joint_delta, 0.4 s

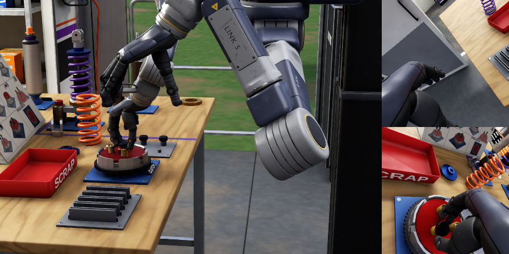R joints 14 92 -120 100 56 -84 133, 464 -90 90, 0 -1 -100, 81 -59 1, 28, tips 14 25 124, 23 68 126, 6 68 125, -10 40 60, -21 39 55. L joints -85 -67 143 127 86 -111 16, 305 369 328, 0 0 -100, -100 0 0, 96, tips 15 12 123, 21 -106 124, 4 -106 125, -13 -107 122, -28 -104 102. Torso joints 564. Base. Camera 61 1433 603, 14 -95 -29, -99 -15 -1

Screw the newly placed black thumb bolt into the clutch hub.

R640575407595303867202493t502506500i500495500m501496501r500500507l500500505 L503507495503494502495500 T503 B500500500
